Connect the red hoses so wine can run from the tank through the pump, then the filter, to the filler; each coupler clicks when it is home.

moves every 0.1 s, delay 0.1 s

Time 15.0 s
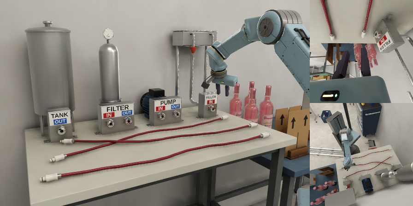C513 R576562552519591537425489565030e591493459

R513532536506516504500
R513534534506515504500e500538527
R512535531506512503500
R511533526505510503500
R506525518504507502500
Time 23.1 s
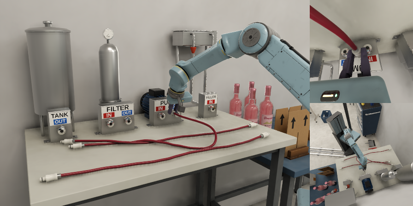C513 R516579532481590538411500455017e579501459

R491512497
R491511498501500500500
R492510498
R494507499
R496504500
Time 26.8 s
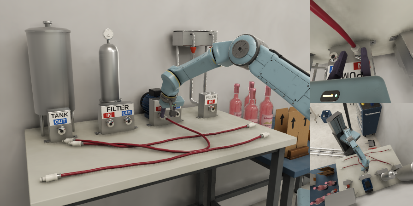C513 R509580533481590538410499456036e574506460

R523474487500507500500
R532487496499513499500
R537498504499517499500
R538502506499518500500
R538502505499518500500
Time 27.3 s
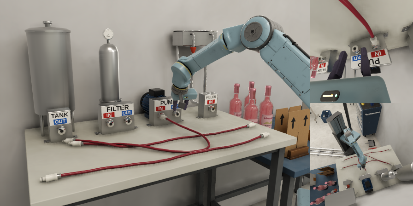C513 R526573531491591541402499480036e581494455

R538502506498518499500
R537501506499518499500
R537502506499518500500
R538502505499518500500
R539502506499518500500
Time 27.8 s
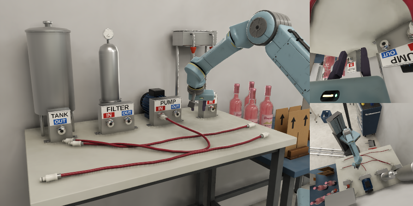C513 R547574534505592539401499514036e584491453

R537501505499518499500
R537502505498518499500e509499504
R537502505499518500500
R538502505499518500500
R536502504499517499500
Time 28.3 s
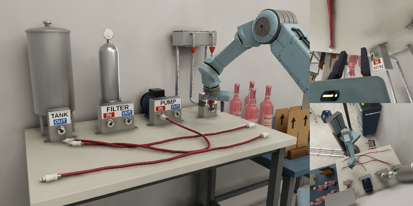C513 R568575537518593533412500547036e589490454

R538502505499518499500
R538503505499518500500
R538504505499518500500
R537507505500518499500
R538510505501518498500
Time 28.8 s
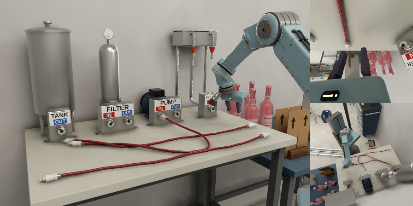C513 R589577540529593524433502574036e592492458

R537513505502517498500
R534514505502516498500
R527513504502512498500e506509509
R519510502502508499500
R512506501501505499500
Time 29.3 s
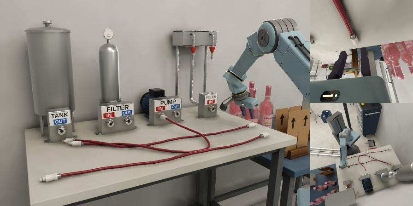C513 R605584542537591519455500589036e595496462

R505502501
R501501501500501500500
hold
hold
hold
R500508500
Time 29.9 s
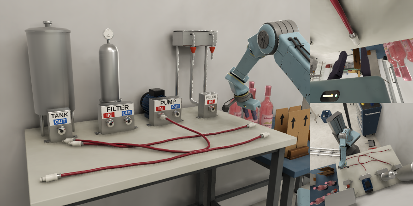C513 R607585542538591518457500590036e595497463

R500516500
R499519500
R500517500
R501514499
R501510498
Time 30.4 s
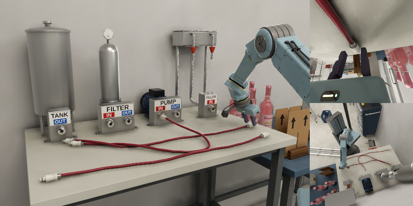C513 R607593542538591518457500590036e594501466

R500504498
R500501499
hold
R500500500500500500464
hold
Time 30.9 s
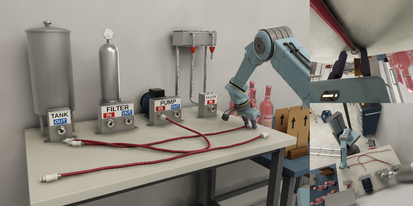C513 R607595541538591518457500590036e594502466

hold
hold
hold
hold
hold
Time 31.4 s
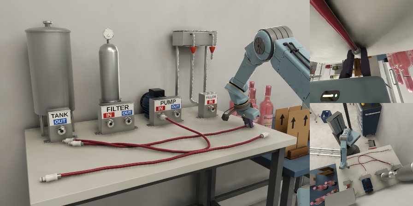C513 R607595541538591518457500590017e594502466

hold
R504491499500499500500
R509482498500497500500
R519477496500493500500
R528476495500490500500
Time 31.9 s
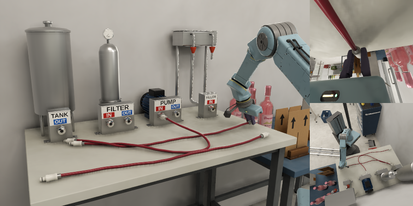C513 R611589540537591520452500588017e597496463

R533475493500489500500
R533474493500488500500
R532474493500488500500
R532472492500487500500
R529472492500486500500
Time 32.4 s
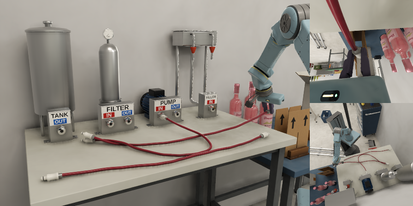C513 R629574536531591528433500574017e611484454

R529472492500486500500
R528472492499486500500e532483479
R527472492500485500500
R527473492500485500500
R526473492500485500500
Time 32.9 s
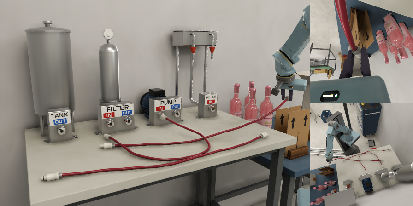C513 R644559532523591536415500553017e627474442

R526473493500486501500
R525475492499486501500
R520480494499489500500
R513486496500492500500
R506492498
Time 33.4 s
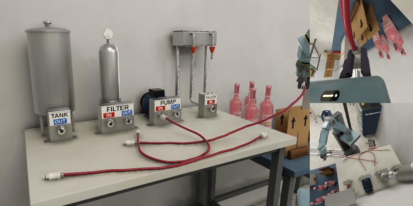C513 R656547528514591540406500533017e638471433

hold
hold
hold
hold
hold
R493502507500496500500
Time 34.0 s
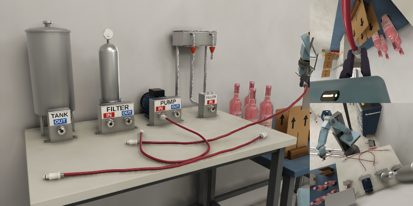C513 R656546528514591540405500533017e638470432

R484504514500493500500
R474506523500490500500
R467507529500488500500
R463509532500486500500
R460509532500485500500
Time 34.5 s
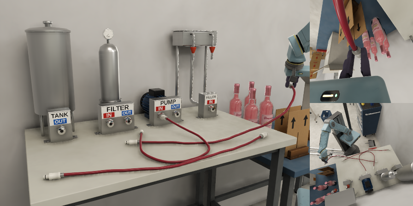C513 R641550541505591542401500513017e637477443

R459511531500485500500e497521527
R457514529500485500500e496522527
R456517525500485500500e493521526
R454518520500486500500e490520524
R454521517501486501500e488521522
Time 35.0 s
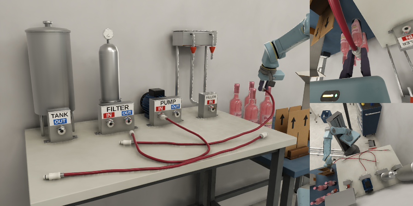C513 R618558556494591541401500485017e633488458

R453523514501486501500e486521521
R453524512500487500500e485522520
R454523511500488500500e484522520
R457521510500489500500e483522518
R463516508500491500500e483519514
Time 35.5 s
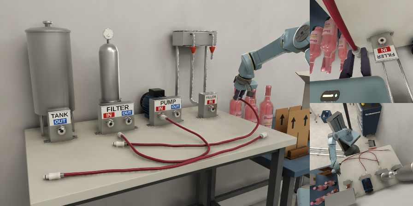C513 R592570563484591539408500461017e625500469

R472510506500494500500e487515510
R481506504500497500500
R491503502
R496502501
hold
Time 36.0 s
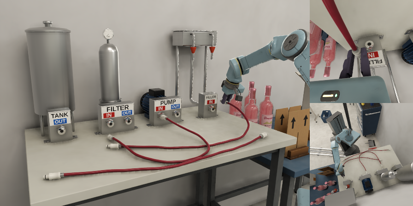C513 R583574565481591538410500456017e620506472

hold
hold
hold
R497503499
R494508498
R493511497500499500500
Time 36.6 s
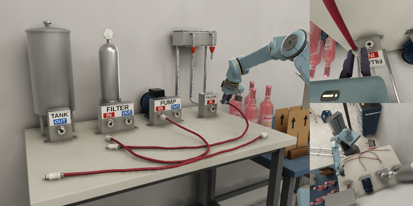C513 R582575565481591538410500456017e619506473

R492512497
R491513497
R491513497
R493512497501500500500
R494510498
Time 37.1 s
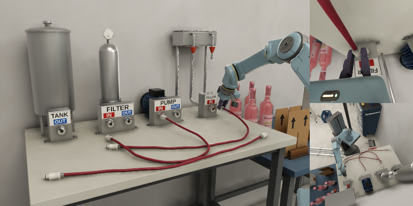C513 R578582564481590538411500455017e617508473

R495507499
R496505500
R497502502
R497500504
R497499505
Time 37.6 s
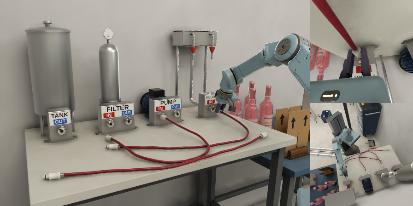C513 R575585564481590539411500455017e615509474

R497500507
R495500509
R494499511501499500500
R492497512503498500500
R491496515505498501500
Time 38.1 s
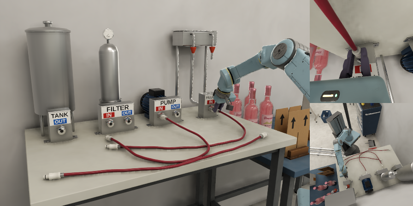C513 R574585568481590538411501455017e613514477

R491495514506498501500
R490495516
hold
R492496512
hold
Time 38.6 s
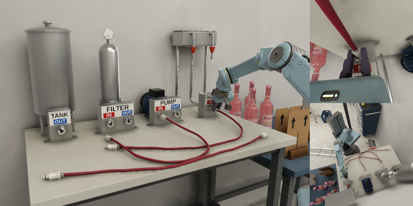C513 R573585569481590540411502454017e612515477

hold
R495497507502499502500
R498498502500500502500
R500500499499501501500
R501500497498501501500
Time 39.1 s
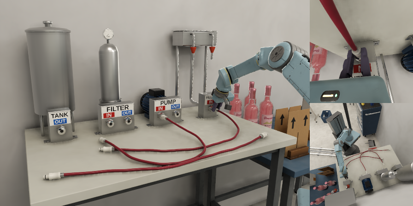C513 R573585569481590539411501455017e612515477

R501501496
R501501496498500500500
hold
hold
R502501496498500500519
hold
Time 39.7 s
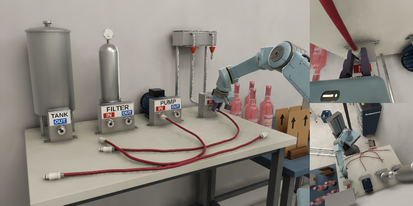C513 R573585569480590538411500455020e612515477

R502500498
hold
R501498500
R501490496
R502480491500500499504
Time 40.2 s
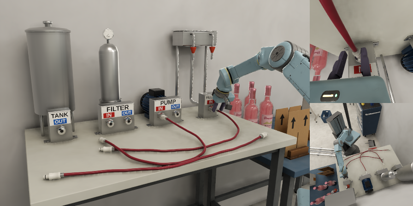C513 R573583568480591538411499455036e613513476

R502472483501498498500
R501472478502496497500
R493481479504492494500
R482494484506488490500
R477502487506486489500
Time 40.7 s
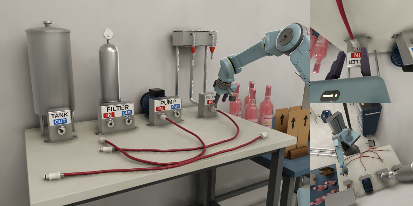C513 R570572558485590541417511445040e611499468

R478501487506486489500
R478500487506486489500e484492492
R476501487506486489500e484493492
R477501487507486489500
R477500487507486490500
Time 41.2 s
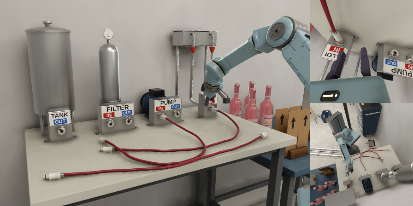C513 R558573551492587549439534428040e601495463

R477500487506486490500
R478501487506486489500
R477501487507486489500
R477501487507486489500
R477501487507486489500
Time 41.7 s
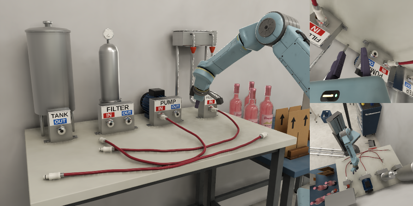C513 R545573544494582558469553421040e590492457

R477500487506487490500
R477500487506486490500
R477501487506486489500
R476500487507486489500
R476500487507486490500
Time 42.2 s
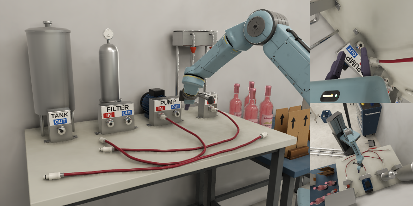C513 R532574537494575566503566425040e578491450

R477500487506485490500
R477501487506485490500
R476501487506485491500
R476501486505485491500e489502492
R476500487505485491500e491502493
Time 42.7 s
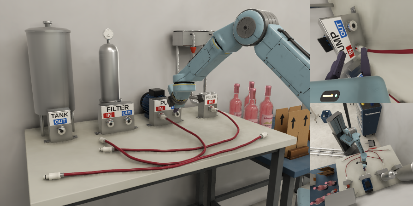C513 R519574529488569571535570438040e570491444

R476501487505485491500
R475501486505484491500
R476501487505484491500
R477501487504484492500
R475501486504484492500
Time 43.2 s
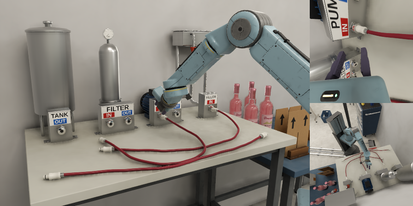C513 R505574522477565572563566460040e564492440

R476501486504484492500
R475501485504484492500
R476501486505484492500
R475501486505484491500
R476501486504484491500
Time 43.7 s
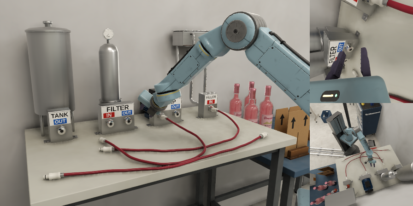C513 R492575514467564569582556487040e559494437

R476501485504483492500
R476501486504483492500
R476501486504484492500
R476501485504484492500
R476501485505484491500
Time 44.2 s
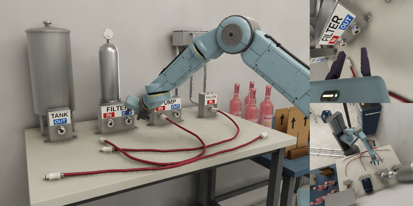C513 R478575506456565562589542518040e556496435

R476502486505484491500
R476503486505484492500
R477505486506485492500
R477507486507485491500
R476510485508485491500
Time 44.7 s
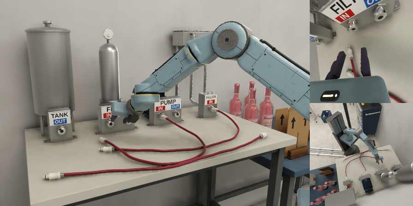C513 R465578498450567555585523548040e552502437

R477512487509486492500
R478512487510488493500
R481512489510489493500
R486509491507492495500
R491506495504495497500
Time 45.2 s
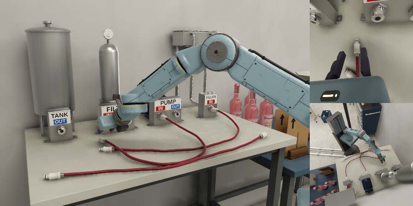C513 R454584492447565555574503568040e544509434

R495503498502497498500
hold
hold
R500500499
hold
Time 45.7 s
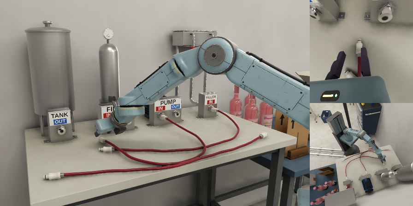C513 R453585491447565555572500569040e544510434

hold
hold
R500507501500499500500
R499514502e496508503
R499518502500499500500e495510503
R500517501500498500500e495510501
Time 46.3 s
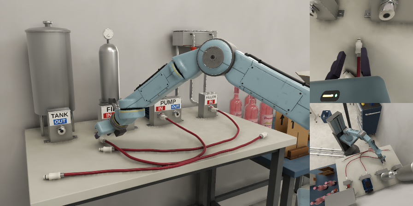C513 R453589492446565554571500570040e542513435

R500514500e496508500
R500511500e496506500
R500506500e498503500
hold
hold
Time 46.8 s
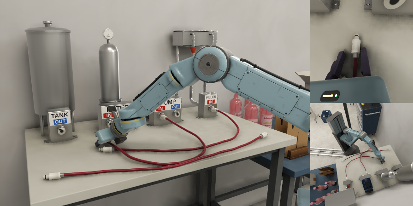C513 R453595492445565553570500571040e541516435

R500500501500500500460
hold
R500500500
hold
hold
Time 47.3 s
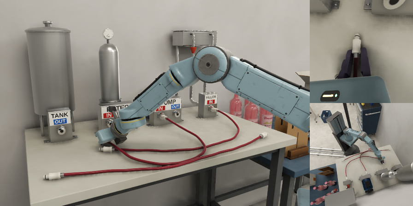C513 R453595492445565553570500571019e541516435

hold
hold
hold
R498492499499501502500
R495483498498502505500
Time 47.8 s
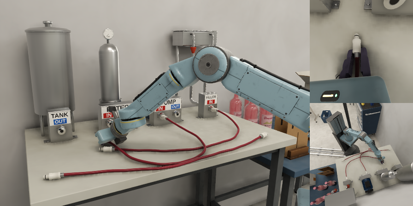C513 R452594492445564553570501571017e541515435

R490479495496503509500
R484481493494504512500
R480486491493505514500
R479491490493505516500
R479496489493505516500
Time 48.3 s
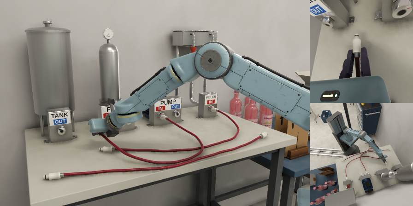C513 R444585488435556552573525564017e541514435

R478499489492505516500
R477499488492505516500
R477500488492505516500
R478500489493505516500
R478501489493505517500
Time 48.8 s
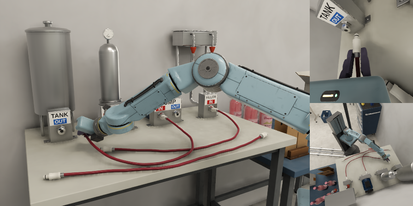C513 R431584482425542552566555551017e540525440

R477502490493505516500
R477503492493505515500
R478504493493505513500
R479505495494504512500
R484504497496503509500
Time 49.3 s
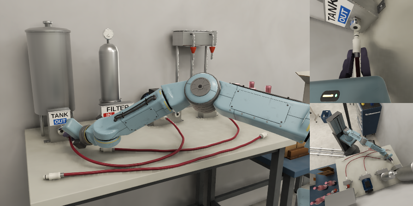C513 R419586478421528554552577537017e534540439

R489504498497502507500
hold
R498501500
hold
hold
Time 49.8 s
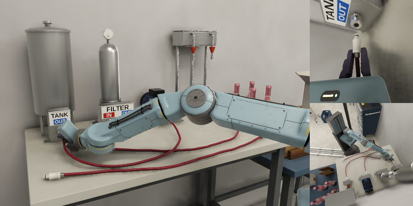C513 R416587477420524555548581534017e532545437

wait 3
R500499503
R500498507499500500500
R500498508498500500500
R500499507
R499500506
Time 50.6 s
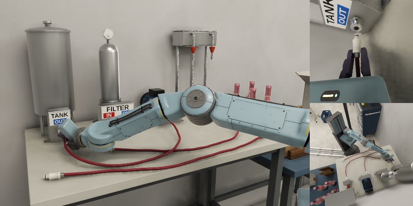C513 R416586480420525554548582532017e532546438

R498500506
R497499506
R496499507
R496500510500501500500
R497500513500502500500
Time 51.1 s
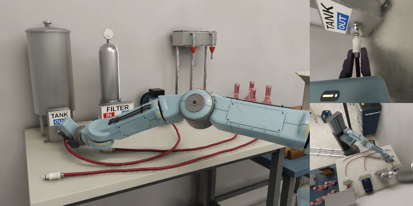C513 R415586484420526554548582532017e531550437

R499498516500503501500
R501497520500504502500
R503497521500504502500
R503496521500504501500
hold
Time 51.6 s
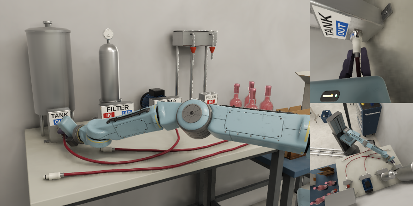C513 R413586487420525555548582531017e529556434

R504496519501504502500
hold
hold
R503498511501502500500
R501499503501500499500
